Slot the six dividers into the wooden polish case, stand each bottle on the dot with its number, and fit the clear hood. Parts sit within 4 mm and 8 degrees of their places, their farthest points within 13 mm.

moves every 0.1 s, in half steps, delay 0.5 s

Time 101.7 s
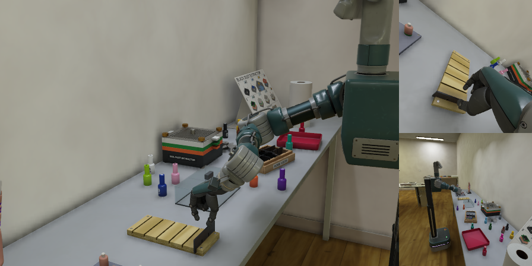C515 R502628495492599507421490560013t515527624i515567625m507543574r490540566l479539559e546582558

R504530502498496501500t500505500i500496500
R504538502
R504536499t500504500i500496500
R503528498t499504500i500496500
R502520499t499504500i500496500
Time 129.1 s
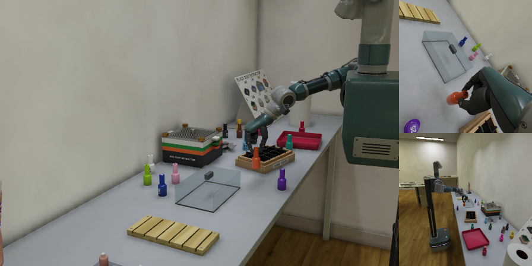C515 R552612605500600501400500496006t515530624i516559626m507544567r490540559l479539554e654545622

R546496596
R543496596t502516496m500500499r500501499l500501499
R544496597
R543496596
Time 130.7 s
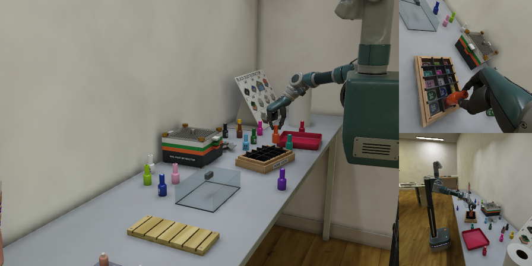C515 R583613677500600499400500496007t515530625i516559626m507545563r490542556l478542551e658544620

R506514498500500503500
R506522498498500504500
R505528496
R502530496
R500530497
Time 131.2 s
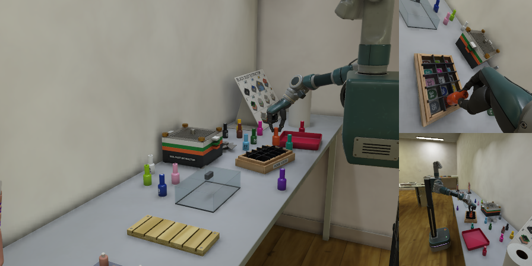C515 R583615677500600500400500496007t515530625i516559626m507545563r490542556l478542551e657544620

R500528497
R500526497
R502518496
R502512496
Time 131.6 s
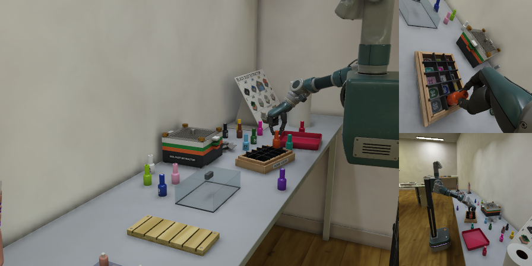C515 R584620677499600499400499496007t515530625i516559626m507545563r490542556l478542551e656545621

R500504497
R500500497
hold
hold
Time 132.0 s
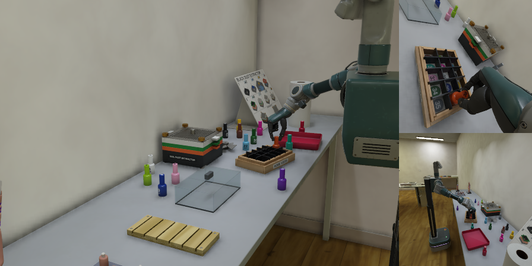C515 R583626677499600499400498496007t515530625i516559626m507545563r490542556l478542551e655547621

Rt501508498i501492498
R500498497t500499500i500499500
Ri500501500
Rt500498500i500501500
Rt500498500i500502500
R500496497t500498500i499503500
R500492497t500493500i499510499m500500503r500500503l501498502
R499482496t500488500i499514499m500500505r500499503l501498503
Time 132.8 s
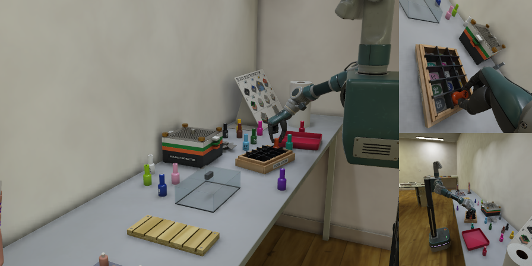C515 R584628677499600499400499496009t515528625i515560626m507545563r490542556l478542551e654547621

R498462494t500491500m500497506r500498507l501498506
R494440489t500496500i500507500m500499506
R481432482m499500506
R461440472r500500502l500500502
R437460457r500500502l500500502
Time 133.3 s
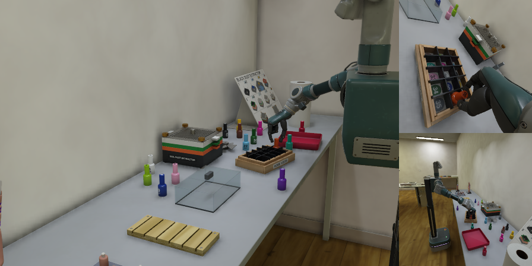C515 R583626677499600499400499496020t515522625i515569625m507545566r490542558l479540553e655547621

R419478446m500500501r500500502
R408492439r500500502
R405496439l500500501
R404498437m500500501
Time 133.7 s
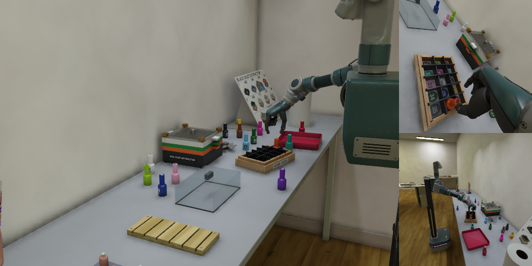C515 R579614674499600499400499496028t515517625i515576625m506544573r490540563l479539557e658544620

R406496436500500500500
R407496438
R407496438
R407496438
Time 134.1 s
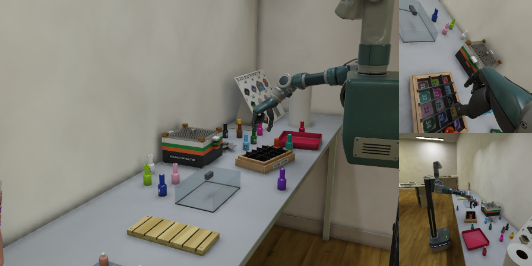C515 R561611663499600499400499496028t515517625i515576625m506543574r490540566l479539559e653547622

R407498438e430528511
R407498438500500500500e423522508
R407496438e418522505
R409496436
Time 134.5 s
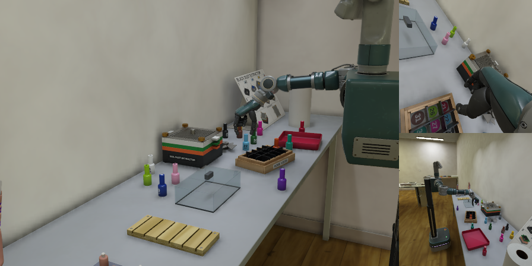C515 R541610650499600499400499496027t515517625i515576625m506543574r490540566l478539560e642553625

R409498436
R407498438502502499500
R407496438
R407496438
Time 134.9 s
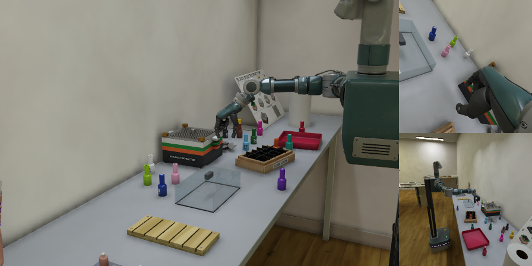C515 R523610639499600499400499496027t515517625i515576625m506543574r490540566l478539560e631558627

R410498438
R411504440
R417512445
R436530456
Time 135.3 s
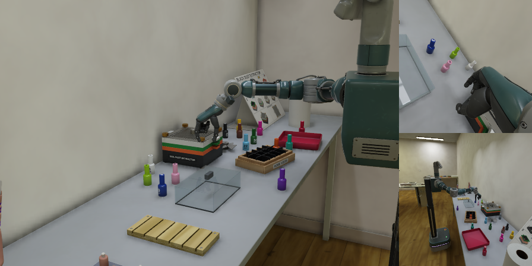C515 R503610626500600500400500496027t515517625i515576625m506543574r490540566l478539560e612562626

R459546469e455516474
R479548483
R493538490
R499522496
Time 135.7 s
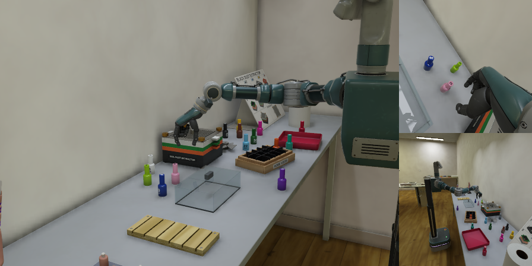C515 R483610613500600500400500496027t515517625i515576625m506543574r490540566l478539560e592565620

hold
hold
R502498496
R502500496t500504500i500497500
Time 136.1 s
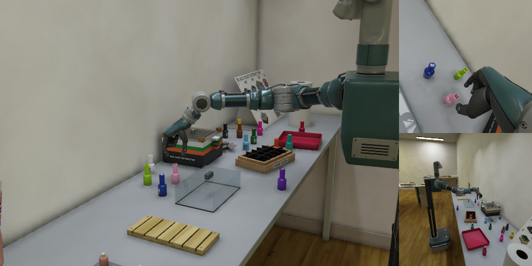C515 R475619608500600500400500496027t515517625i515576625m506543574r490540566l478539560e582568615

R499514498t500506500i500495500
R497528500i500495500
R499534498t500505500i500495500
R500532497t500505500i500494500
R502526499t500505500i500494500
R503520498t500505500i500494500
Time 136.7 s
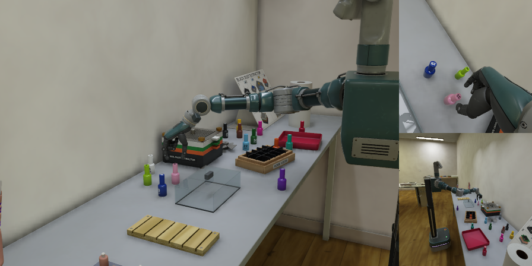C515 R475621608500600500400500496027t515518625i515576625m506543574r490540566l478539560e582570614

Rt500506500i500494500
R500502497t500505500i500494500
Rt500506500i500494500
R502498496500498500500t500502499i500497499
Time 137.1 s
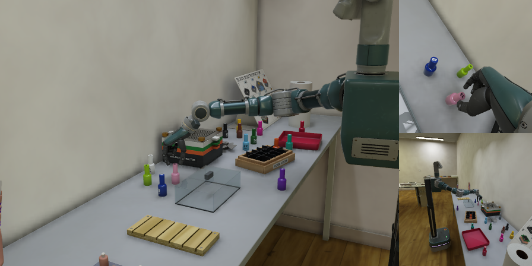C515 R474628608500600500400500496016t515525625i515569626m506543574r490540566l478539560e581573612

Rt501508498i501493498m500500499r500500499l500500499
Rt501513496i502488496m500500497r500500497l501500497
Rt502516495i503486495
R502494499m500500497r500500497
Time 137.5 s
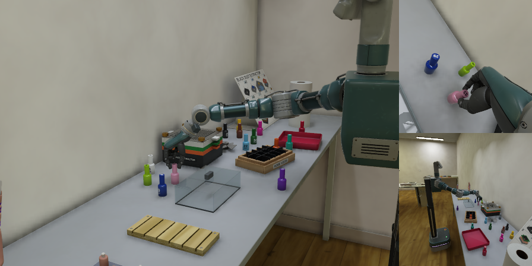C515 R474631608500600500400500496008t515531625i515563626m506543574r490540566l478539560e581574612

R503480498t501516495i502485495m500500497r500500497l501500498
R503458498m500500497l501500498
R511430501m500500497r500500497l500500498
R523412507t502515495m500500497r500500497l500500498e517460522
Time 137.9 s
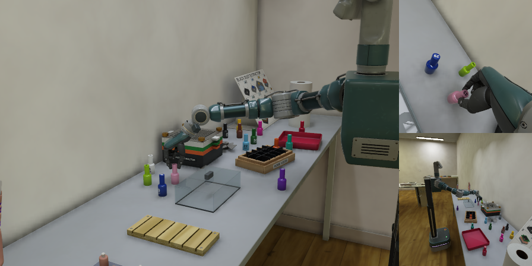C515 R474631608500600500400500496006t515532625i515561626m506544573r490540564l479539558e581574612

R548414516
R571426527m500500497r499501497l500501498
R588446536
R596464540m500500497l500501498
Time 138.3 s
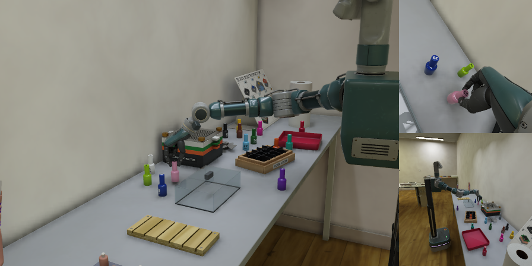C515 R474625608500600500400500496005t515533624i515561626m506544569r491540561l480539555e582571614

R600484542
R603492542m500501498r500501499l500501499
R603494542
R604494544
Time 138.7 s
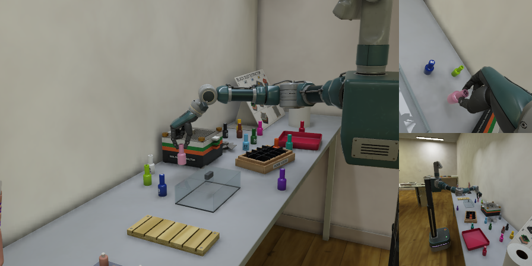C515 R483610612500600500400500496005t515533624i515562626m506544567r491540558l479540553e591565619

R604496544r500502499
R604496544
R603496542
R601496543
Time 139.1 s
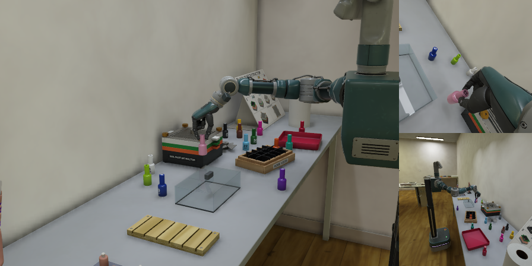C515 R504605622500600500400500496005t515533624i515562626m506544564r490541557l478541552e611562626

R601494543
R604494544
R604496544
R604496544
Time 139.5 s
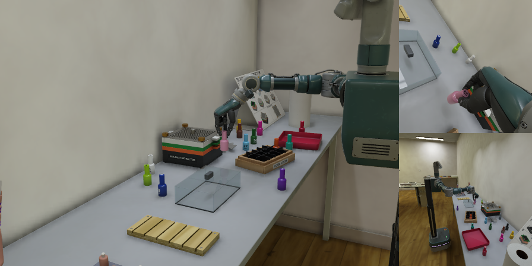C515 R526605632500600500400500496005t515533624i515562626m506545563r490543556l478541551e633557627

R601500543e561474471
R596506540
R577524532
R557542522
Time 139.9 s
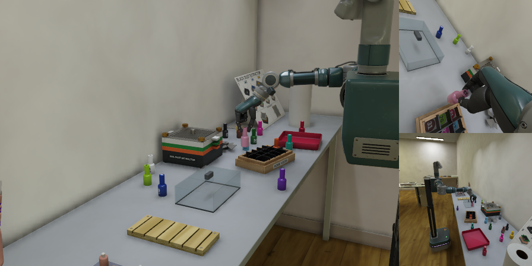C515 R548604642500600500400500496005t515533624i515562626m506545563r490543556l478541551e651548623

R531546511
R514540505
R504522499
R500506497
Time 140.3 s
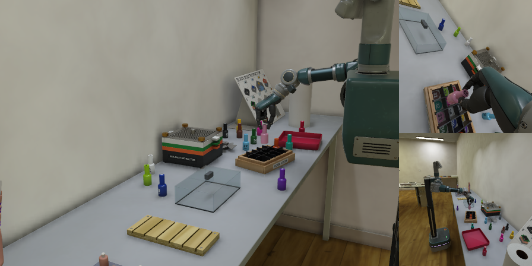C515 R571605653500600499400500496005t515533624i515562626m506545563r490543556l478541551e666541616

hold
hold
hold
R503506498500500503500
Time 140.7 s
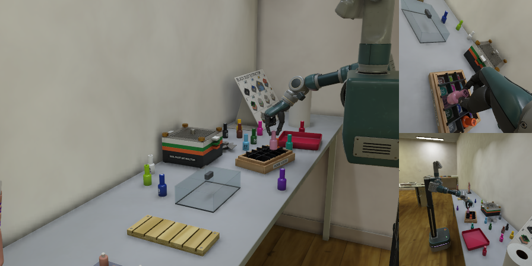C515 R577614656500600499400500496005t515533624i515562626m506545563r490543556l478541551e666541615

R506514498
R506520498500502503500
R505526496500500503500
R502530496
R500532497
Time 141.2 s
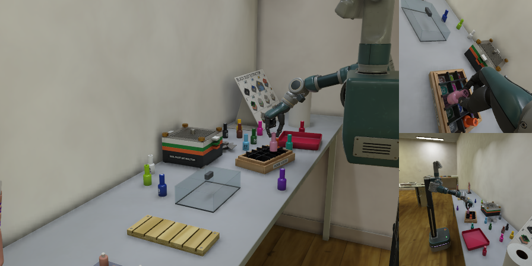C515 R577615656500600499400500495005t515533624i515562626m506545563r490543556l478541551e666541615

R500530497
R500524497
R500518497
R500512497
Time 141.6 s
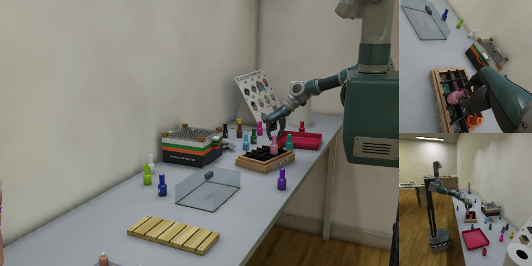C515 R578620656498600499400498496005t515533624i515562626m506545563r490543556l478541551e665542616

R502506496
hold
hold
Rt501507498i501492498
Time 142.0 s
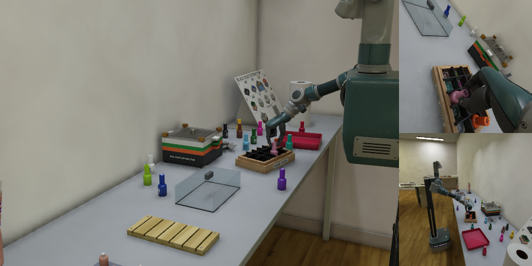C515 R578626656498600498400498495005t515533624i515562626m506545563r490543556l478541551e664543617

R500498497t501500500i500499500
Rt500499500i500501500
Rt500499500i500502500
R500496497t500498500i500502500
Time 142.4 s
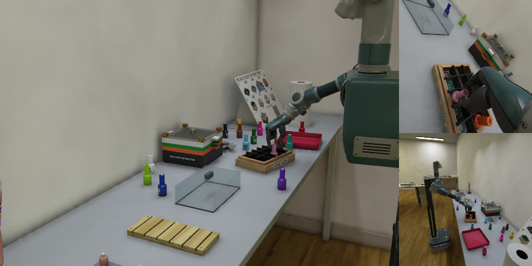C515 R578627656498600499400498496005t515533624i515562626m506545563r490543556l478541551e663543617

Rt500498500i500502500
R499492496t500492500i500507500m500498503r500498504l500499501
R499484496t500488500i500511500m500498505l501498505
R496462495m500499508r500498507l500499504
R494442492l500499503
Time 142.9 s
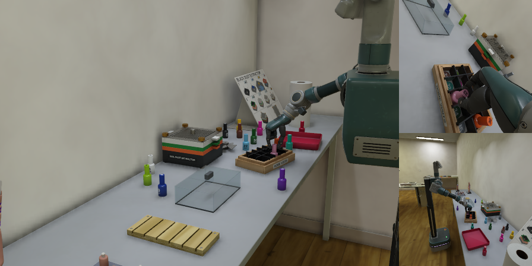C515 R578627656498600498400498496009t515531625i515564626m506545563r490543556l478541551e663543617

R481434485m500501506r500499504l500500502
R464440472r500500502
R440460458r500500502l501500502
R421478447m500500501r500500502
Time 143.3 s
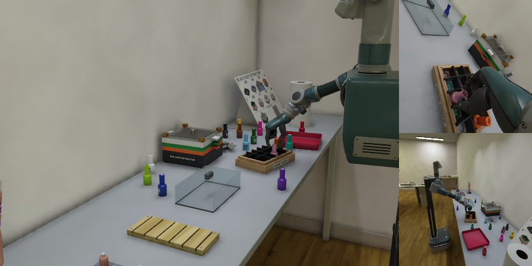C515 R578625655498600499400498495021t515522625i515572626m506543567r490541559l478540554e664542616

R411492440l500500502
R408496439l500500502
R409498436
R409496436
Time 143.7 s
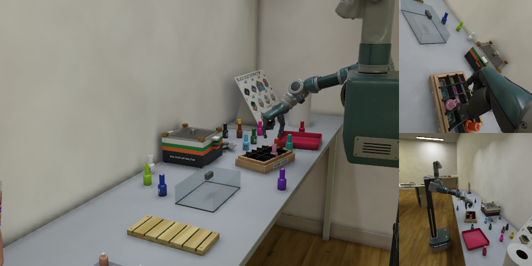C515 R573612652498600499400498496027t515518625i515576626m506544574r490540564l478540557e665541616

R410498438
R410498438
R411498437502502499500
R410496435
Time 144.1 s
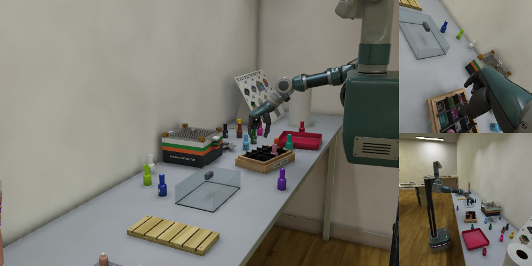C515 R556611641498600499400498495027t515518625i515576626m506544574r490540566l478539559e657544620

R410496435500500500500
R410498438
R411498440500500500500
R411498437e403524491
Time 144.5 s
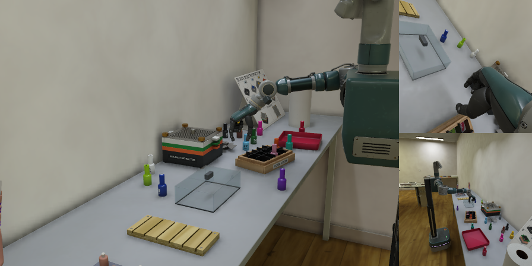C515 R534610627498600499400498496027t515518625i515576626m506544574r490540566l479539559e639554626

R411496437e405516487
R411498437e401516480
R411498437e401516473
R413498438502500499500e404510467
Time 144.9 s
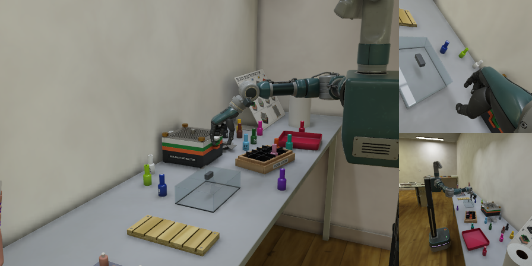C515 R515610614499600499400499496027t515518625i515576626m506544574r490540566l479539559e619562626

R413496438
R413498438
R414504440
R422512444
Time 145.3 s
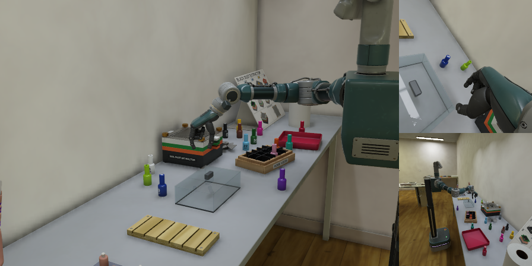C515 R498610603499600499400499496027t515518625i515576626m506544574r490540566l479539559e604565624

R440530458
R463548471
R481550485
R493538490
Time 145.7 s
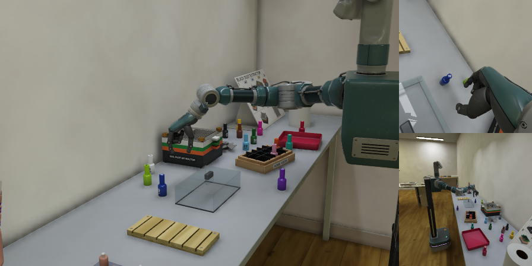C515 R479609590500600500400500496027t515518625i515576626m506544574r490540566l479539559e583567615

R499520496
hold
hold
hold
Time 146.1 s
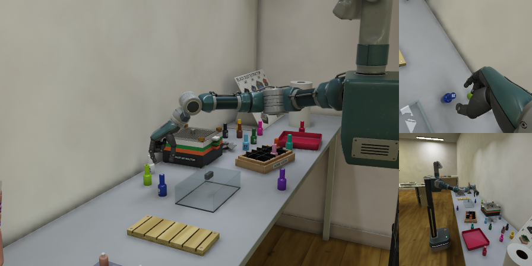C515 R465616581500600500400500496027t515518625i515576626m506544574r490540566l479539559e570570606

R502514499t500506500i500493500
R502530499
R500538497i500493500
R500534497t500505500i500493500e495508494
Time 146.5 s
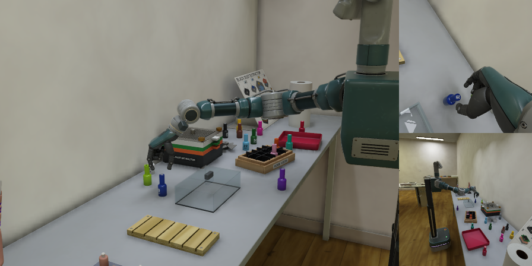C515 R464621580500600500400500496027t515518625i515576626m506544574r490540566l479539559e569572604

R502526496t500504500i500493500
R503518498t500505500i500492500
R503510498t500505500i500492500
Rt500505500i501492500
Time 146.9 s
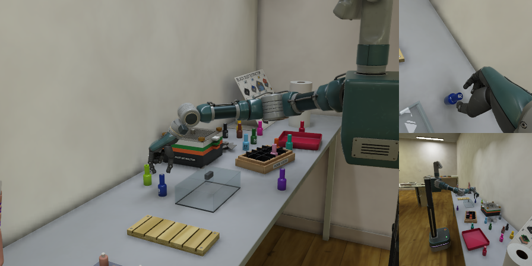C515 R464626581500600500400500496019t515523625i515569626m506544574r490540566l479539559e569575603

Rt500501500
Rt500506498i501492497
Rt501512496i502488495m500500497r500500497l500500498
Rt502517495i503486494l501500497
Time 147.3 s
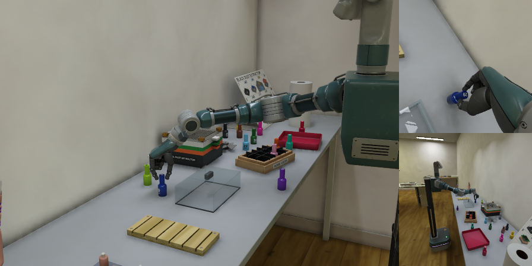C515 R464631580500600500400500496010t515527625i515562626m506544574r490540566l479539559e569575603

Rm500500497r500500497
R500494497i502485495m500500497r500500497l501501498
R502480499m500500497r500500497l501500498
R504460499m500500497l500500498
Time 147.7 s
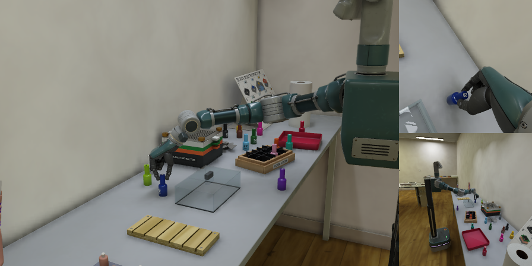C515 R464631580500600500400500496008t515528625i516558626m506544574r490540566l479539559e569576603

R510434503m500500497r500500497l500500498
R517416509
R537414525i503485494m500500497r500501497l500501498
R555424539
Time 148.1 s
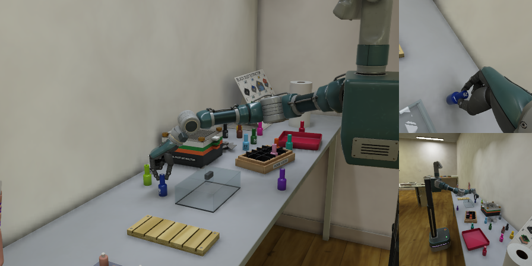C515 R464629580500600500400500496007t515529624i516558626m506544569r490540561l479540556e569575603

R573446553m500500497l500501498
R581464559m500501498r499501499e576478550
R586482563
R586490563
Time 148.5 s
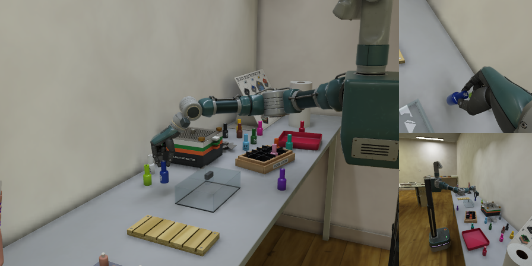C515 R468614583499600500400499496007t515529624i516558626m506544566r491540558l479540553e573569608

R586496563m500500499r500501499l500501499
R586494563
R587496564
R587496564
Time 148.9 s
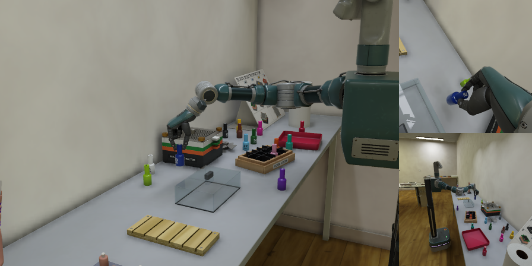C515 R484606597499600500400499496007t515529624i517558626m507545563r490541557l478541552e589565619

R587496564
R587496564
R587496564
R586496563t503516496r500501500
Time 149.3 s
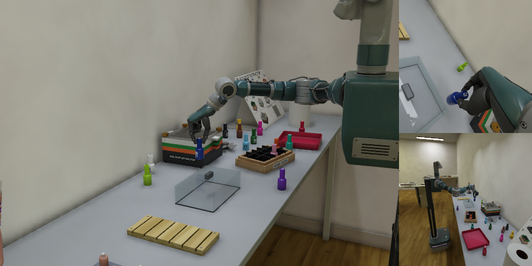C515 R500605609499600500400499496007t515529624i517558626m507545563r490542556l478542551e604563624

R586496563
R587496564
R587496564
R587496564
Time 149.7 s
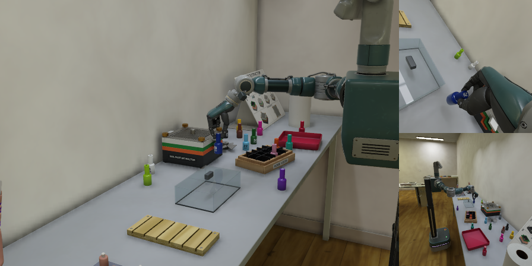C515 R521605625500600500400500496007t515529624i517558626m507545563r490542556l478542551e628558627

R587496564
R587494564
R587496564
R586496563
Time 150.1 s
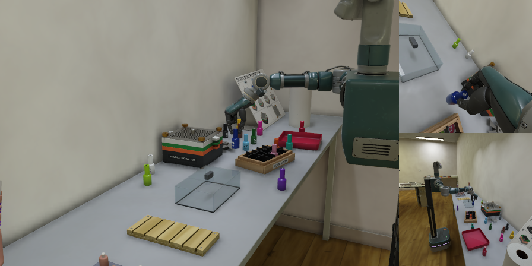C515 R537605638500600499400500496007t516529625i517558626m507545563r490543556l478542551e640554626

R585500561
R579508558e521498491
R564526547
R544542532
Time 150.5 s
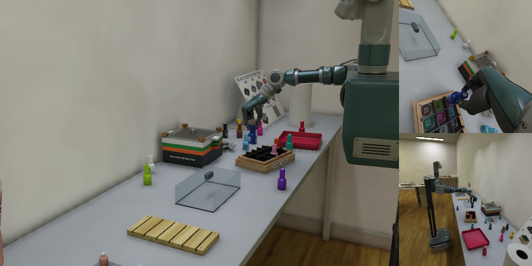C515 R555604652500600499400500496007t516529625i517558626m507545563r490543556l478542551e652547622

R528546517
R512536506
R504520499502500499500
hold
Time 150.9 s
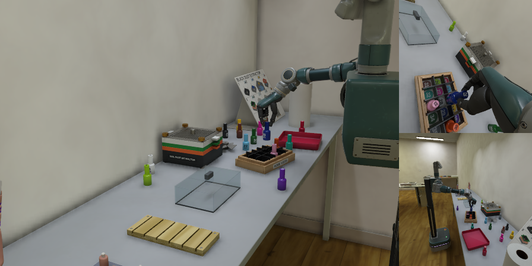C515 R572605666500600499400500496007t516529625i517558626m507545563r490543556l478542551e659543619

hold
hold
R499506498
R499514498
